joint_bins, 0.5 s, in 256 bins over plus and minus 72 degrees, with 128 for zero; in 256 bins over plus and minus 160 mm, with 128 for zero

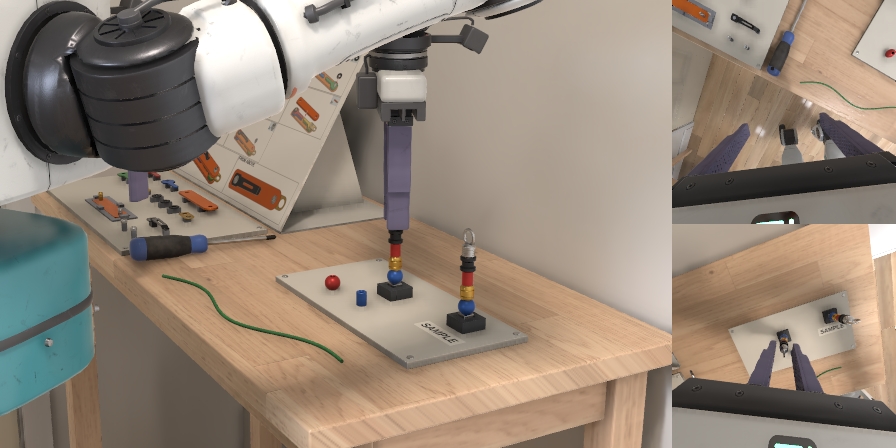R joints 110 35 -113 82 -72 81 103, 535 -218 106, 0 0 -100, -87 -48 0, 29. L joints 104 35 -95 107 -78 90 -109, 423 123 128, 0 0 -100, 0 -100 0, 128. Torso joints 346. Base. Camera -580 -701 448, 86 43 -28, 45 -89 0

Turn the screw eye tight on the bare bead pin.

123 130 136 128 123 132 36 58 128 128 128 128 128 128 128 255 128 128 128 128
